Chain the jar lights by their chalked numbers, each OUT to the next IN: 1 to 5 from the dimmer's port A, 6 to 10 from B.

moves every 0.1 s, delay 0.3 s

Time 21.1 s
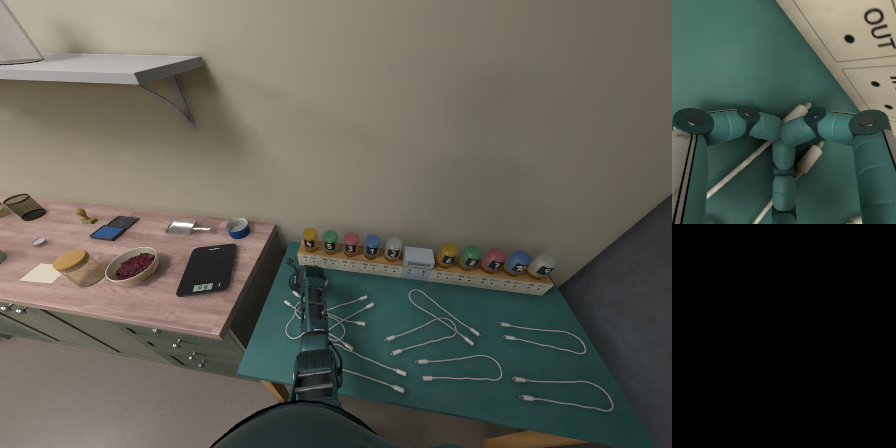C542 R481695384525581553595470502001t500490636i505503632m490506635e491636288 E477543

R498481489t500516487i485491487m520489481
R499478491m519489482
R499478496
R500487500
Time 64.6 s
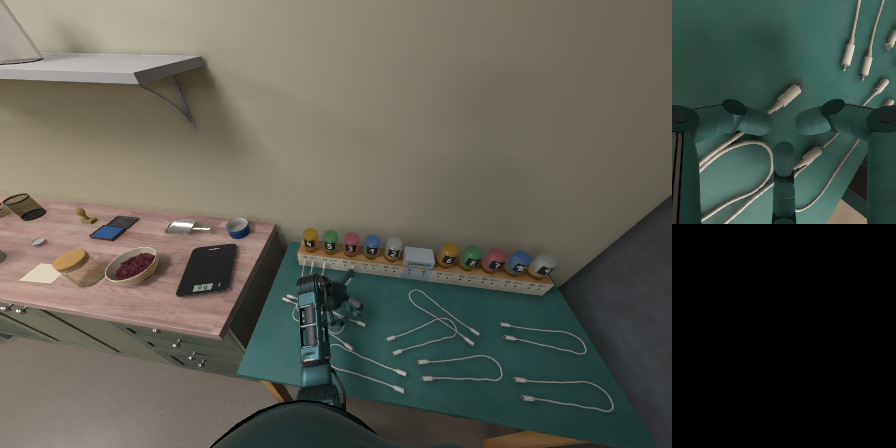C542 R515686343555581479506471405023t500480636i517510637m483510636e493643273 E477543

R515512494500501500500
R517515493
R514514496500501500500
R508513498
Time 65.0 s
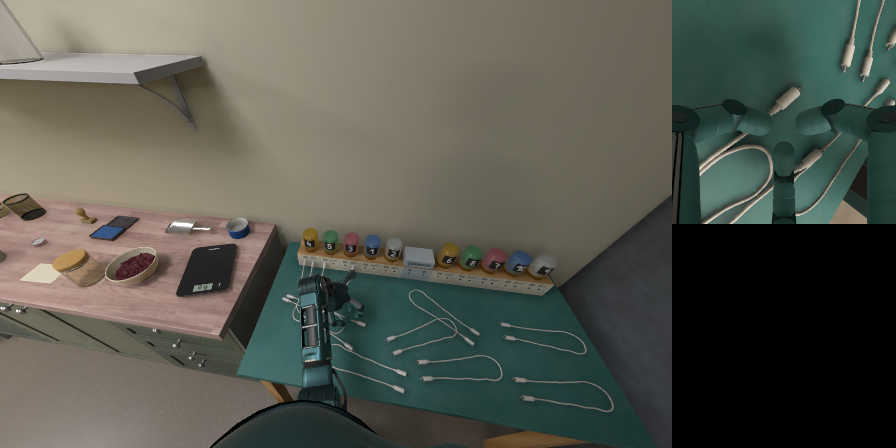C542 R519688342555581479506471405023t500480636i517510637m483510636e494644272 E477543

R503511499
R500510499
R500508500
R500505500
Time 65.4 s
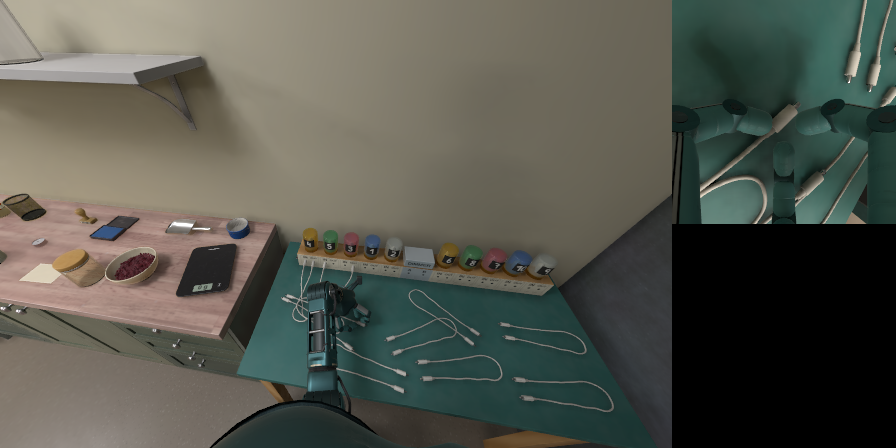C542 R522693341555581478505470405023t500480636i517510637m483510636e495644271 E477543

R500505500t500505500i495497500m503498501
hold
Rm503498501
Rt500504500i495497499m503498500
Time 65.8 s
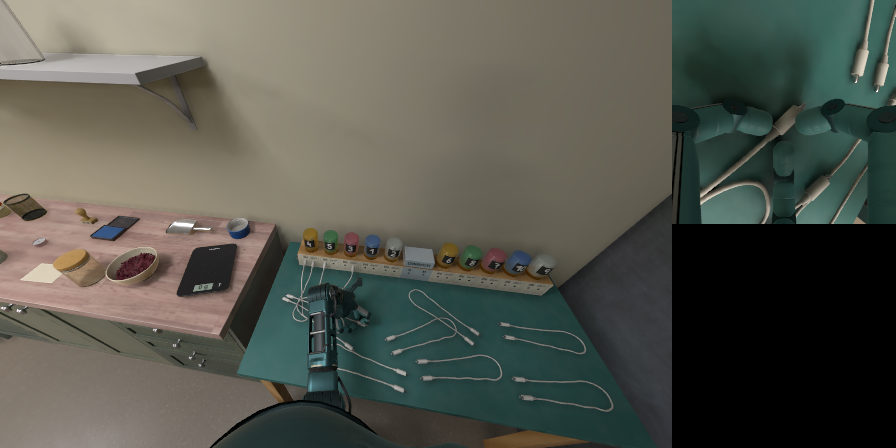C542 R522695341554581478505471405018t500483636i515508637m484509636e495644272 E477543

Ri495497500m503498501
Rt500504500m503498501
Rt500499500i501500500m503498501
Rm504498500
